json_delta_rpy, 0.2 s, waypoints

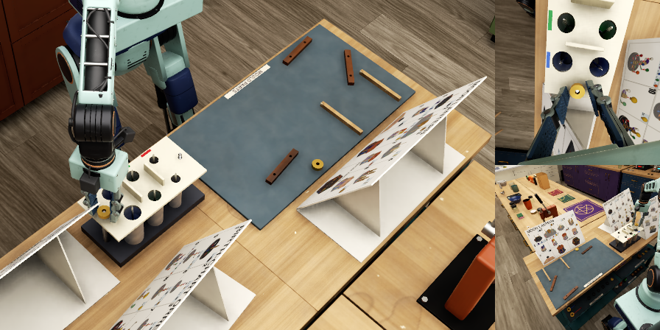R 501 -388 143, 0 0 -100, 85 53 0, 36. Base. Camera 1296 -801 1539, -41 42 -81, 62 78 9

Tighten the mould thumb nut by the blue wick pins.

{"arm": {"position": {"x": -0.3, "y": -0.3, "z": 0.2}, "rotation": {"roll": 0.0, "pitch": 0.0, "yaw": 11.6}}, "base": {"forward": -0.1, "left": -0.1, "turn_left": 0.0}}
